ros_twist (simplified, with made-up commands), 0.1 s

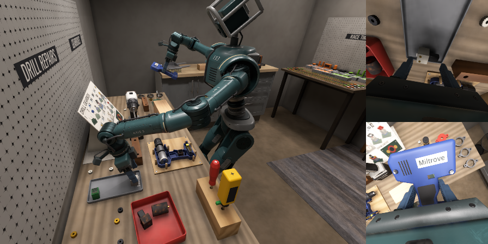R 405 -223 300, 41 0 -91, 0 -100 0, 57. L 476 457 51, -28 -9 -96, 24 -97 2, 68. Base. Camera 300 984 592, -2 -87 -50, -100 1 3

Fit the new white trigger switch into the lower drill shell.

right_twist: {linear: {x: 0.000, y: 0.000, z: 0.000}, angular: {x: 0.00, y: 0.00, z: 0.00}}
right_gripper: {position: 0.047}
left_twist: {linear: {x: 0.003, y: -0.007, z: -0.042}, angular: {x: 0.00, y: 0.00, z: 0.00}}
left_gripper: {position: 0.068}
cmd_vel: {linear: {x: 0.000, y: 0.000}, angular: {z: 0.00}}
